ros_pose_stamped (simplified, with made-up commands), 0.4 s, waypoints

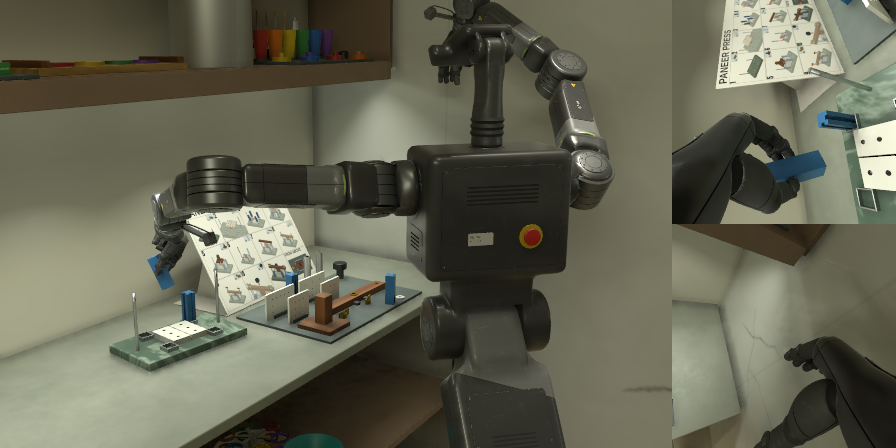R 565 -114 1408, 0 0 -100, 100 0 0, 96, tips 15 -12 123, 21 106 124, 4 106 125, -13 107 122, -28 104 102. L 317 655 1004, 22 45 -86, -92 39 -3, 19, tips 15 -30 124, 23 -64 125, 7 -64 125, -10 -43 56, -22 -42 51. Base. Camera -1399 559 1515, 96 -18 -24, -18 -98 -1
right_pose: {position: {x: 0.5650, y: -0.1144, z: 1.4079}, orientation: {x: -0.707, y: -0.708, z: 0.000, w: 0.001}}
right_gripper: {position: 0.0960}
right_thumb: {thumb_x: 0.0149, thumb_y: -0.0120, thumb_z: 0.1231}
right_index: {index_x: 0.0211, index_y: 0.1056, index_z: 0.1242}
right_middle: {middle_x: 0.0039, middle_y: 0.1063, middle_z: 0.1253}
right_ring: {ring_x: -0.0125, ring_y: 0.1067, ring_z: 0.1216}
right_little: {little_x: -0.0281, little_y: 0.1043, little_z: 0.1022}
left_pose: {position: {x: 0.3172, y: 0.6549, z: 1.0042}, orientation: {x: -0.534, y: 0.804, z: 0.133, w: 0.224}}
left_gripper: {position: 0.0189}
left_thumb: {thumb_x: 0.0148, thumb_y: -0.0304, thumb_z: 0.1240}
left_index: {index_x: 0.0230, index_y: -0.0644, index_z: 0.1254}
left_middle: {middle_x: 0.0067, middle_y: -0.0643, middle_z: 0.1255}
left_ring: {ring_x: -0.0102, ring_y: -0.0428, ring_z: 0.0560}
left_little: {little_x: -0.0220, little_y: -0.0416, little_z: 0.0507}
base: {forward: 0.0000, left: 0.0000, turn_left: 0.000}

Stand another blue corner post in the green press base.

right_pose: {position: {x: 0.5645, y: -0.1140, z: 1.4080}, orientation: {x: -0.707, y: -0.708, z: 0.000, w: 0.001}}
left_pose: {position: {x: 0.2515, y: 0.6494, z: 0.9553}, orientation: {x: -0.377, y: 0.844, z: 0.140, w: 0.356}}
left_gripper: {position: 0.0039}
left_thumb: {thumb_x: 0.0150, thumb_y: -0.0442, thumb_z: 0.1199}
left_index: {index_x: 0.0230, index_y: -0.0570, index_z: 0.1234}
left_middle: {middle_x: 0.0063, middle_y: -0.0568, middle_z: 0.1225}
left_ring: {ring_x: -0.0108, ring_y: -0.0434, ring_z: 0.0560}
left_little: {little_x: -0.0216, little_y: -0.0416, little_z: 0.0506}
base: {forward: 0.0001, left: 0.0000, turn_left: 0.000}
